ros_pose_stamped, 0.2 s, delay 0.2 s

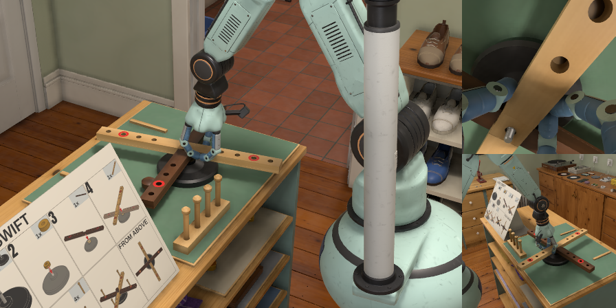R 431 -57 924, 14 -5 -99, -20 98 -8, 24, tips 0 -30 147, 7 14 141, -6 14 141. Base. Camera -315 1208 1863, 39 -74 -54, -88 -48 2
pose: {position: {x: 0.4314, y: -0.0567, z: 0.9238}, orientation: {x: -0.103, y: 0.992, z: -0.034, w: 0.067}}
gripper: {position: 0.0245}
thumb: {thumb_x: 0.0000, thumb_y: -0.0300, thumb_z: 0.1471}
index: {index_x: 0.0072, index_y: 0.0139, index_z: 0.1410}
middle: {middle_x: -0.0061, middle_y: 0.0138, middle_z: 0.1413}
base: {forward: 0.0000, left: 0.0000, turn_left: 0.000}

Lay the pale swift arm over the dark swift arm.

pose: {position: {x: 0.4323, y: -0.0614, z: 0.9246}, orientation: {x: -0.155, y: 0.985, z: -0.029, w: 0.067}}
gripper: {position: 0.0098}
thumb: {thumb_x: 0.0000, thumb_y: -0.0032, thumb_z: 0.1358}
index: {index_x: -0.0017, index_y: -0.0013, index_z: 0.1330}
middle: {middle_x: 0.0035, middle_y: -0.0013, middle_z: 0.1325}
base: {forward: -0.0001, left: 0.0001, turn_left: 0.000}
